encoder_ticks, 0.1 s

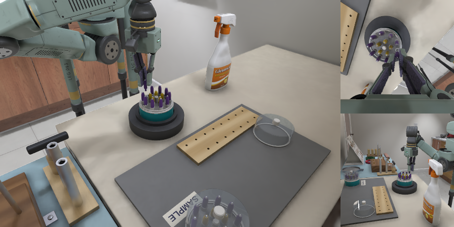R joints 56 108 -55 131 -53 102 127, 497 83 144, 0 1 -100, -67 -74 -1, 9. Torso joints 617. Base. Camera 1065 -94 456, -73 34 -60, 40 92 2
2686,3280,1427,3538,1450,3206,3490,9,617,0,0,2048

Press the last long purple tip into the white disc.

2688,3275,1409,3552,1438,3195,3495,0,617,0,0,2048
